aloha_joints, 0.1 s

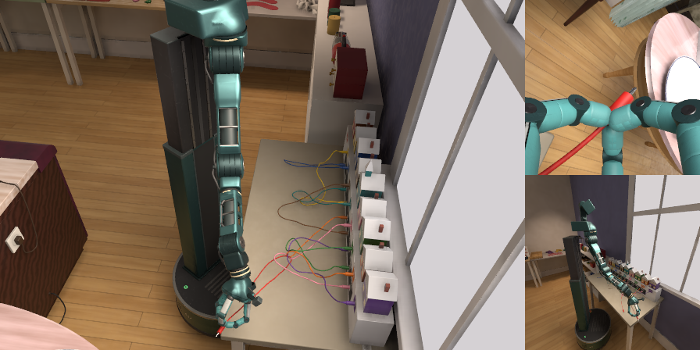R joints 46 27 51 24 -41 64, 470 -455 139, 14 -75 -64, -78 -48 39, 2, tips 0 -10 137, 5 3 134, -10 6 137. Torso joints 826. Base. Camera 939 -867 1309, -47 57 -67, 77 64 2
[0.808, 0.476, 0.884, 0.412, -0.708, 1.119, 0.01, 0.000, -0.010, 0.137, 0.005, 0.003, 0.134, -0.010, 0.006, 0.137, 0.826, 0.000, 0.000, 0.000]

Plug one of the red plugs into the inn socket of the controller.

[0.841, 0.508, 0.876, 0.447, -0.732, 1.043, 0.00, 0.000, -0.004, 0.132, -0.001, 0.000, 0.130, -0.001, 0.001, 0.130, 0.826, 0.000, 0.000, 0.000]
